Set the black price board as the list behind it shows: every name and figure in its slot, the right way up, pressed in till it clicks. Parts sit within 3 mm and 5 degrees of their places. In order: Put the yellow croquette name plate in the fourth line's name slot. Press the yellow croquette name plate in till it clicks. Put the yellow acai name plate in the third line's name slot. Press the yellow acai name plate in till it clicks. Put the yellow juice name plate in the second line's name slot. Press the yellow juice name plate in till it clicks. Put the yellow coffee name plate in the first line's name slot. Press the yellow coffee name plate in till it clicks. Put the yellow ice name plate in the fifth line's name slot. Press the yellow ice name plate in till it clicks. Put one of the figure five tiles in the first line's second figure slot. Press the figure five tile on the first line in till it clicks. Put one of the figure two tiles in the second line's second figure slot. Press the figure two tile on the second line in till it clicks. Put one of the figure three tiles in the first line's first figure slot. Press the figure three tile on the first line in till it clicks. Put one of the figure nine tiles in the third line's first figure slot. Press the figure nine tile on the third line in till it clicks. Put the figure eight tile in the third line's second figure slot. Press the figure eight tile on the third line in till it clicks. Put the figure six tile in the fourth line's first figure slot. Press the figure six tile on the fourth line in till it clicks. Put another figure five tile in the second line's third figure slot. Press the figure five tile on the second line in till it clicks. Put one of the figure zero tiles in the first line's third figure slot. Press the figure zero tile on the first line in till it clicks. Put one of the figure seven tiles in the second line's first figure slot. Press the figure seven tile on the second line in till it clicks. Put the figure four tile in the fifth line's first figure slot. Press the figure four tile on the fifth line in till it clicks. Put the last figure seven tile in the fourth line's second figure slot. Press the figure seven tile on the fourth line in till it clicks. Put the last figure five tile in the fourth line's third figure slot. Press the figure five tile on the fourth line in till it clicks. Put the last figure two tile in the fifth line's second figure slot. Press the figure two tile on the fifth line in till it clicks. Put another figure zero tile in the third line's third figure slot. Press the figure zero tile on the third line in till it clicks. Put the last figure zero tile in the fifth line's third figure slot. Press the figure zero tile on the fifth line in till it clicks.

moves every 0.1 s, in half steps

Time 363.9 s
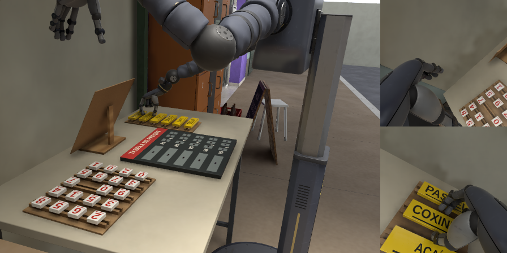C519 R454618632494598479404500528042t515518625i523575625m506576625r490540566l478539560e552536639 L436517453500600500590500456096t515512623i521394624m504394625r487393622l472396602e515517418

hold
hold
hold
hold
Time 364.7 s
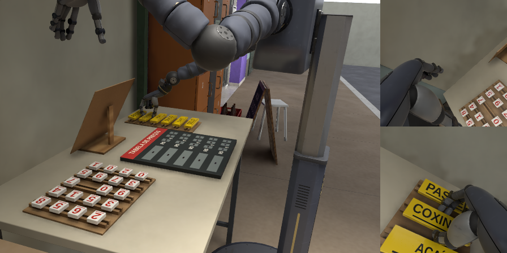C519 R454619632493598479404500528035t515521625i523572625m506572625r490540566l478539560e552537638 L436517453500600500590500456096t515512623i521394624m504394625r487393622l472396602e515517418

R502478500t500505499i500499500m500499500r500500499
R504452496t501510498i500497499m500496499r500500497l501500498e511470535
R514440473t501513498i500495499m500494499
R530448446m500495499r500500497l501500497
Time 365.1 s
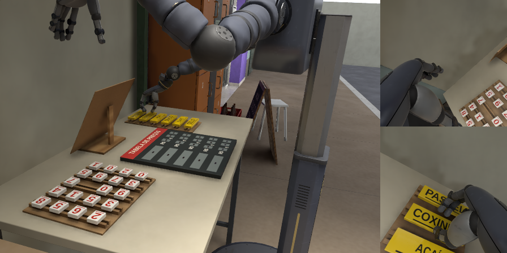C519 R455611630494598479404500528024t516530623i524569625m506569624r490540564l479539558e554532644 L436517453500600500590500456096t515512623i521394624m504394625r487393622l472396602e515517418

R542468423t499497502i500500501m500499501r500500502l500500502
R545484412t499497502i500498501m500497501
R531496439t499499502i500497501m500497501
R510500477t500504500i500495500m500495500
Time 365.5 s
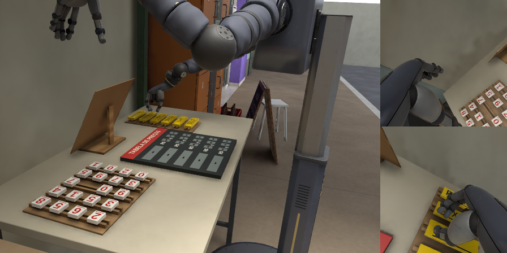C519 R463606614494598480404500529021t515530625i524567625m506565625r490540566l479539560e560534648 L436517453500600500590500456096t515512623i521394624m504394625r487393622l472396602e515517418

R500502498t500505500i500495500m500495500
Rt500505500i500494500m500495500
Rt500504500i500495500m500495500
Rt500505500i500494500m500495500
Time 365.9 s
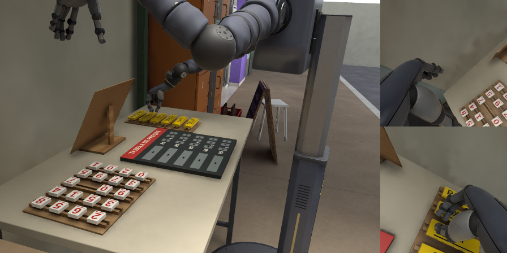C519 R463607614494598479404500528009t515536625i524560626m506559625r490540566l479539560e560534648 L436517453500600500590500456096t515512623i521394624m504394625r487393622l472396602e515517418

Rt500505500i500494500m500495500
Rt500505500i500494500m500495500
R493500515t500490500i500509500m500510500
R483502537t500480500i500519500m500520500
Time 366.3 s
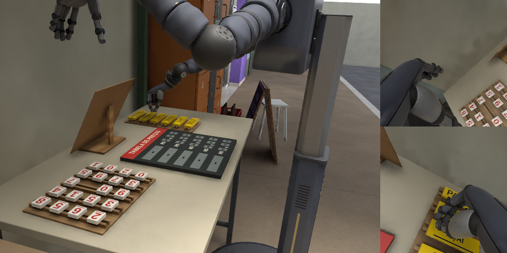C519 R463607615494598479404500529002t515539625i524556626m506556626r490540566l479539560e560533648 L436517453500600500590500456096t515512623i521394624m504394625r487393622l472396602e515517418

R471506560t500479500i500520500m500520500
R462514577
R463524571
R475534546
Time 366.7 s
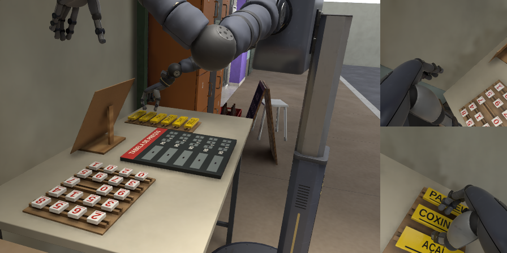C519 R456610630494598479404500528042t515519625i524575626m506575626r490540566l479539560e555532645 L436517453500600500590500456096t515512623i521394624m504394625r487393622l472396602e515517418

R490532521
R498516506
hold
hold
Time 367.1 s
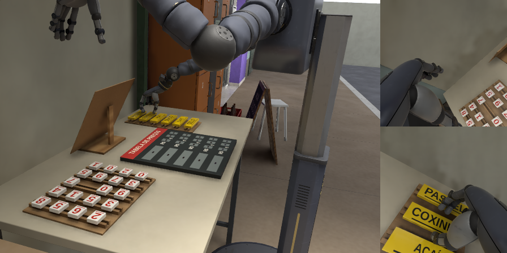C519 R454614632494598479404500528042t515518625i524576626m506576626r490540566l479539560e553534642 L436517453500600500590500456096t515512623i521394624m504394625r487393622l472396602e515517418

R500500502
hold
hold
R498512498
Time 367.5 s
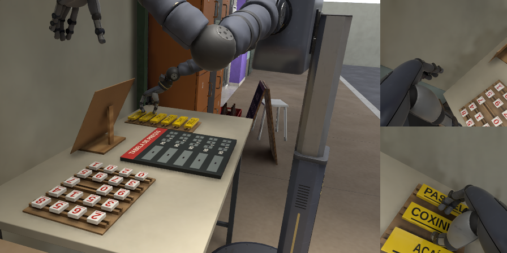C519 R454614632494598479404500528042t515518625i524576626m506576626r490540566l479539560e553534642 L436517453500600500590500456096t515512623i521394624m504394625r487393622l472396602e515517418

R498524498500498500500
R500526500
R500522502
R500512500
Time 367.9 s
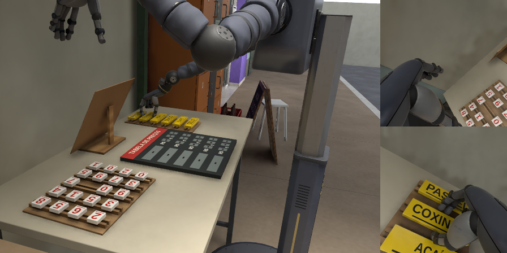C519 R454619632494598479404500528042t515518625i524576626m506575625r490540566l479539560e552536638 L436517453500600500590500456096t515512623i521394624m504394625r487393622l472396602e515517418

hold
R502504500
hold
Rt500503499i500498499m501500500
R502506500m500498500
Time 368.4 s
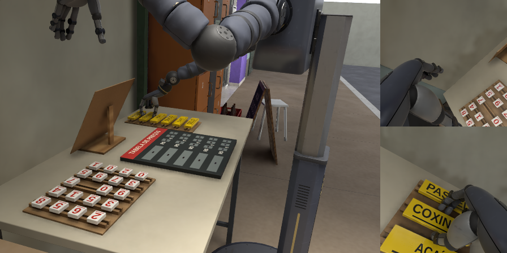C519 R454619632494598479404500528041t515519625i524575626m506575625r490540566l479539560e552536638 L436517453500600500590500456096t515512623i521394624m504394625r487393622l472396602e515517418

R502508500t500502500i500498500
R502508500
R502510500
Rt500503500i500499500m500499500r500500499l500500499
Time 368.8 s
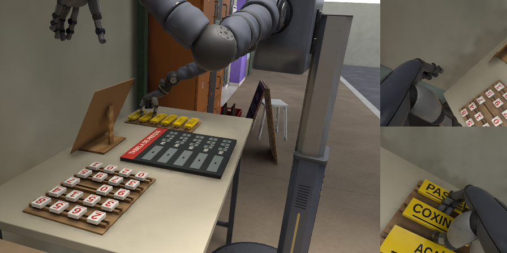C519 R453619632493598479404499528037t515520625i524573626m506573625r490540566l479539560e551537638 L436517453500600500590500456096t515512623i521394624m504394625r487393622l472396602e515517418

Rr500500498l500500498
Rm500499500
Ri500499500r500501498l501500498
hold
R504504498
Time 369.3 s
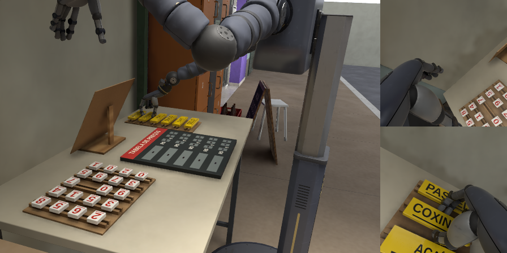C519 R453619633493598479404499528036t515521625i524573626m507572625r490541563l479539557e551537638 L436517453500600500590500456096t515512623i521394624m504394625r487393622l472396602e515517418

R506498498
R504498500500500500500t500501500r500500501l500500501
R502500500500502502500e502494506
R502504500500502502500
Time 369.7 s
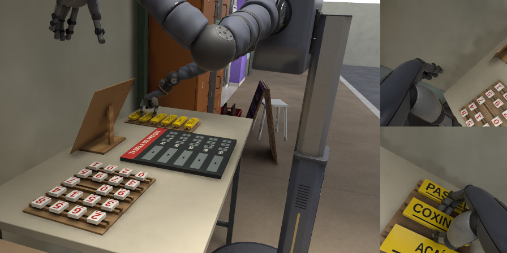C519 R454619632493598480404499528036t515521625i524573626m507572625r490541564l479540558e552536639 L436517453500600500590500456096t515512623i521394624m504394625r487393622l472396602e515517418

R502508500
hold
hold
hold
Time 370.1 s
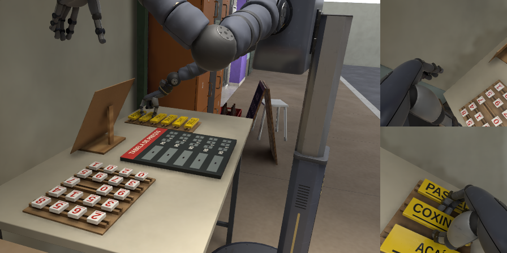C519 R454620632491598480404497529036t515521625i524573626m507572625r490541564l479540558e552536639 L436517453500600500590500456096t515512623i521394624m504394625r487393622l472396602e515517418

Rt500505499i500497499m500498500
R502504500t501510498i499495499m500496500r500500498l500500498
Rt501512497i499495499m499495499r500500497
R500500500l501500498
